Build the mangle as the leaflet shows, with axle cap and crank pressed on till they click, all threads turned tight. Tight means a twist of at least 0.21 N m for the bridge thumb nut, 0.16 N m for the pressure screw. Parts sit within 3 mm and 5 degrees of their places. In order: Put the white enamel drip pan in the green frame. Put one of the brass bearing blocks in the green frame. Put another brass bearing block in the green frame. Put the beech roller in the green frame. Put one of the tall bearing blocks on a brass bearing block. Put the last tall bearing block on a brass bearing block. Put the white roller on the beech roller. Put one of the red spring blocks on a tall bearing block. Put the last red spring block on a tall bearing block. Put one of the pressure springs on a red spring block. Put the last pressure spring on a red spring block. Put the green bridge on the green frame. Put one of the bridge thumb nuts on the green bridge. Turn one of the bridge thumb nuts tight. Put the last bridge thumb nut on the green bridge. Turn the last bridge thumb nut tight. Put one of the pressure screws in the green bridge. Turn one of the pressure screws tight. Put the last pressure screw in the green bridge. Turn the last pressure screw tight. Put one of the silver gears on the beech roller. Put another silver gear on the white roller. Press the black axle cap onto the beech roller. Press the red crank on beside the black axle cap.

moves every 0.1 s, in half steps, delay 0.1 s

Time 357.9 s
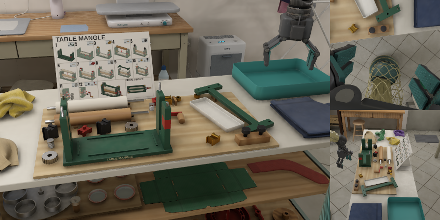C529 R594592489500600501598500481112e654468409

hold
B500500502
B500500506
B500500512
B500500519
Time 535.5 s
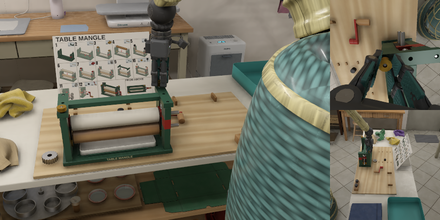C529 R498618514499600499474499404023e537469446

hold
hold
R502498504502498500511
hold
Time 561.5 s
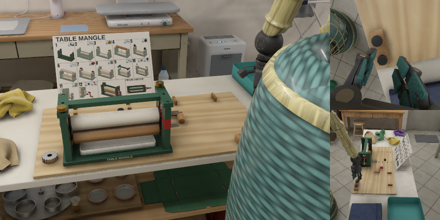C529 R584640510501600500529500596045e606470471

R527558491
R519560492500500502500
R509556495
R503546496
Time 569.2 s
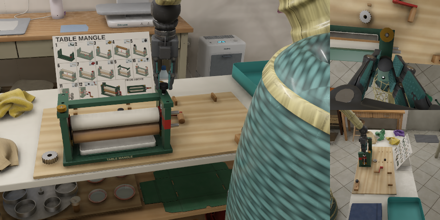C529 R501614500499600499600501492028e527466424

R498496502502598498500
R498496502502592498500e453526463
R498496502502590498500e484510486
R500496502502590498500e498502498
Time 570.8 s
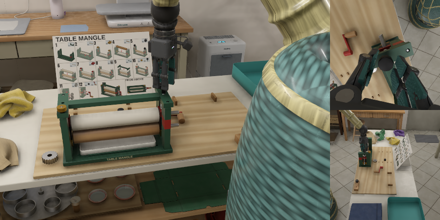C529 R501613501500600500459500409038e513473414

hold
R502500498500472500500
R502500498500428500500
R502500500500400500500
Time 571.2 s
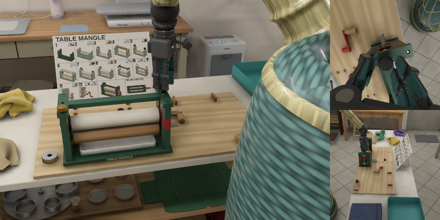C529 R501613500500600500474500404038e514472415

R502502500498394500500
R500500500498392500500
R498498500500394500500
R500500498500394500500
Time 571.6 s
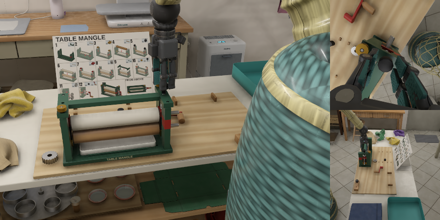C529 R501613501500600500552500415038e530465427

R500500498498394500500e578486563
R500500498498394500500
R500500500500394500500
R500500498500392500500
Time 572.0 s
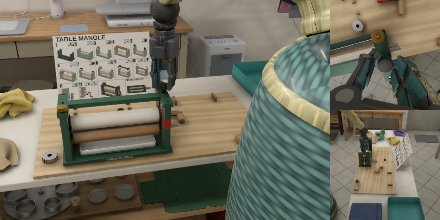C529 R501613501500600500598500479038e546462440

R500498498500392500500
R500500500498394500500
R500500500498394500500e575516570
R500500500500394500500
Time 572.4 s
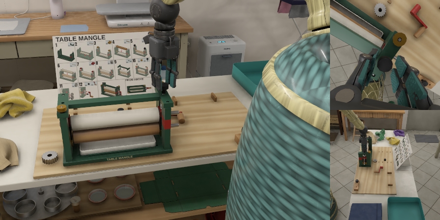C529 R501613501500600500587500548038e561463453

R500500498500394500500
R500500496498394500500
R500500498498394500500e575538572
R502500500500392500500
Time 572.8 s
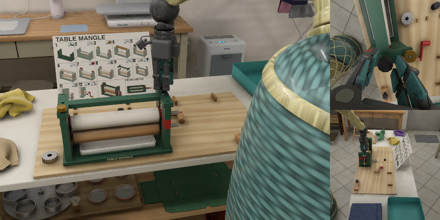C529 R501613500500600500515500599038e576468467

R500500500500394500500
R498500498498394500500e565554569
R498500498498392500500
R500500500500394500500
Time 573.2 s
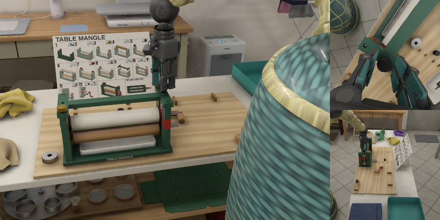C529 R501613501500600500438500579038e591478482

R500500498500394500500e553560554
R500500496498392500500
R500500498498392500500
R500500500498394502500
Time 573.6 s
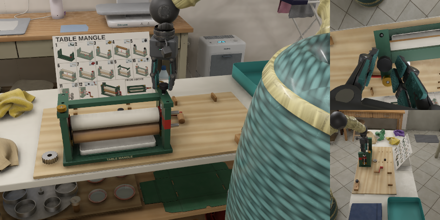C529 R501613501500600500402500519038e603492494

R498500498498394502500e533556538
R500500496500422500500
R500500498500464500500
hold
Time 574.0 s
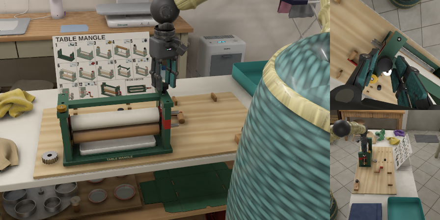C529 R502613501500600500415500447038e609502502

R500498498500500500479
R500500498
hold
hold
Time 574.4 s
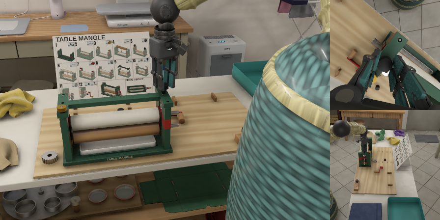C529 R502613501500600500416500446028e609502502

hold
R498500498500530500500e495490495
R498500498500574500500
R498500498502602500500e472450465
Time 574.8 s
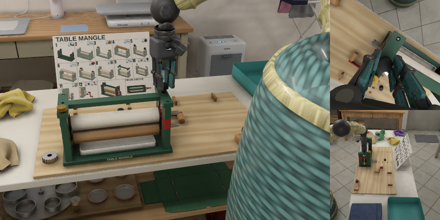C529 R502613501500600500408500460028e609502501

R498500498502610500500
R498500498502612500500
R498500498502612498500e452438451
R498500498502610498500
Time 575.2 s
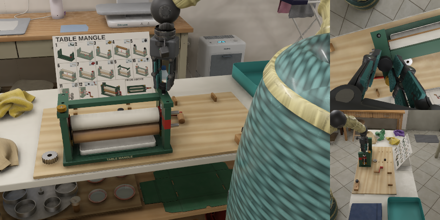C529 R502613501499600500409499541028e602490493

R498500500500610498500
R500500500500610498500
R500500500502610498500
R500500500502612498500e427448432
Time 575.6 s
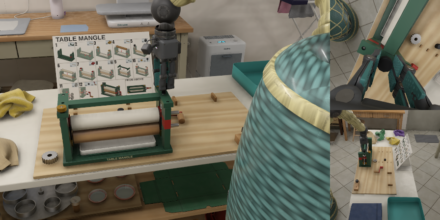C529 R502613501499600500469500595028e591477481

R498500500502610498500
R498500500502610498500
R498500500502610498500
R500500500500610498500
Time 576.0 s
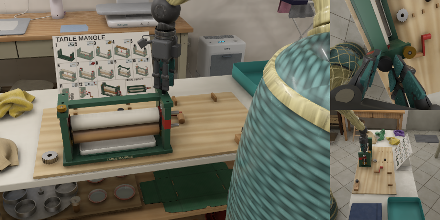C529 R502614501499600500550501587028e575467466

R500500500500610498500e426482434
R500500500502610496500
R500498500502608498500
R500498500502608498500e426494434
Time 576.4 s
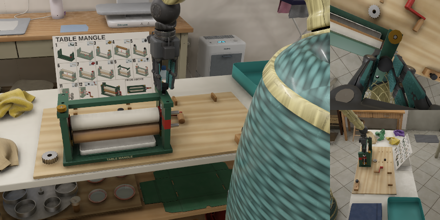C529 R502614500499600499598501521028e559463452

R500498500502610498500
R500498502502610498500
R500498502502610496500
R500498502502608496500
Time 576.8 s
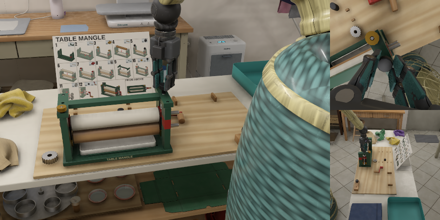C529 R502614500499600499581501442028e544462438

R500498502502610498500e420520435
R500498502502610498500
R500498502502610498500
R498498502502604498500
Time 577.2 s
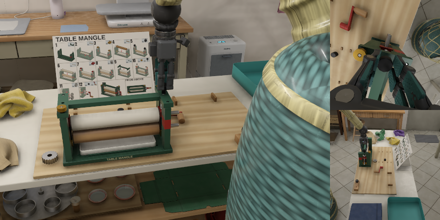C529 R502614500499600499521500402028e527466425

R498498502502596498500
R498498502502592498500e456526465
R498498502502592498500e484510488
R500498502500590500510e504496502
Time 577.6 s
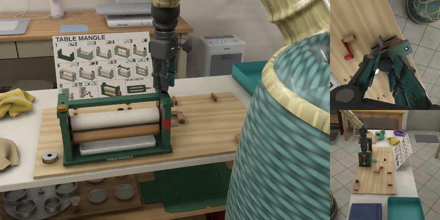C529 R501614500500600500441500419028e513473415

R500498502502560500500e509494505
hold
R500498498500504500500
hold
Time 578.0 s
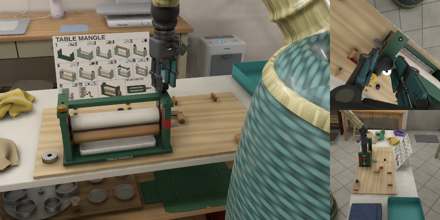C529 R501614501500600500417500445038e514473415

R502500500
hold
hold
hold
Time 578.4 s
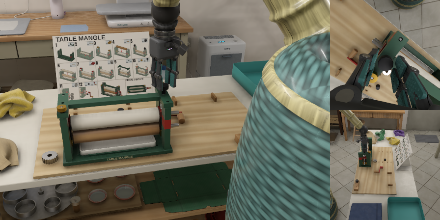C529 R501614501500600500416500445038e514472415

hold
hold
R500498498
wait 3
R500500500500454500500
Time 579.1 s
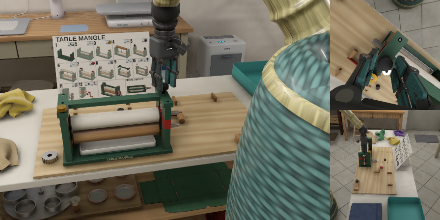C529 R501614500500600500416500445038e514472415

R500500500500408500500
R502500500500394500500
R502500500500394500500e578470559
R498500498498392500500
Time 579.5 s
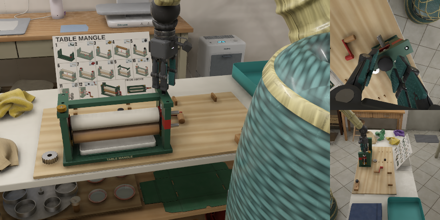C529 R502614501500600500457500410038e524467423

R498500498498392500500
R500500500500394500500
R500500498500394500500e572490562
R500498498498392500500
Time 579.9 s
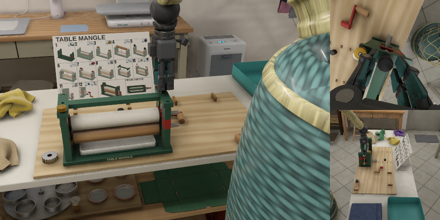C529 R501614501500600500536500407038e540463435

R500500500498392500500
R500500500500394500500
R500500498500394500500e572508562
R500500496498394500500
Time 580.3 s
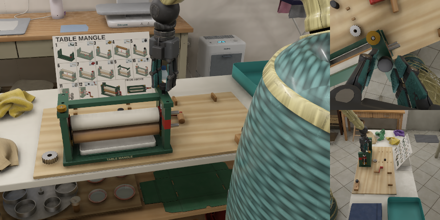C529 R501614501500600500593500463038e556462449

R500500500498394500500
R500500502500394500500
R500500498500392500500e573530568
R500500496498394500500
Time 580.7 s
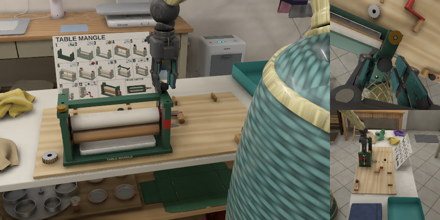C529 R501614501500600500591500542038e571466463

R500500500498394500500
R500500500500392500500e566546565
R500500498500392500500
R500500496498394500500
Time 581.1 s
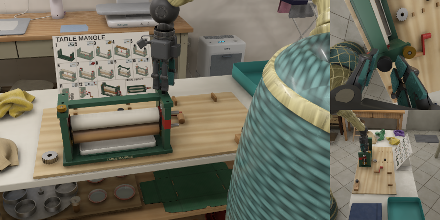C529 R501614501500600500531500595038e587475478

R500500498498394500500e555558560
R500500500500394500500
R500500498500394500500e549560553
R498500496498394500500
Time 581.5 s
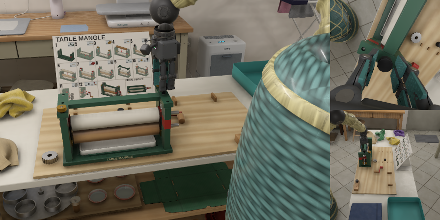C529 R502614501500600500452500588038e599487490

R498500498498392500500
R498500500498392502500e533556538
R500500498500392502500
R502500498500392500500e526552531
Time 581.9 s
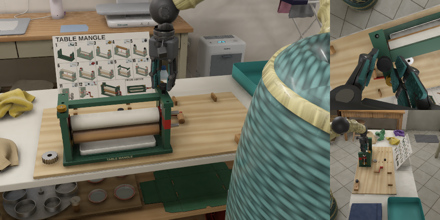C529 R501613501500600500403500525038e608500500

R500500498500400500500
R498500498500438500500
hold
hold
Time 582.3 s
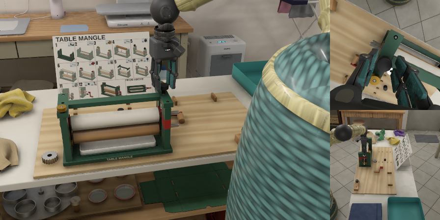C529 R501614501500600500409500460038e612508505

R500500498500500500479
R500500500
hold
hold
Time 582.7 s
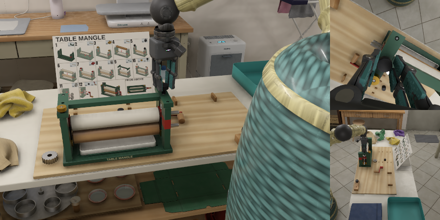C529 R502614501500600500409500458028e612508505

R498500498500508500500
R498500498500544500500e493486493
R498500498500584500500
R498500498500604500500e479456474
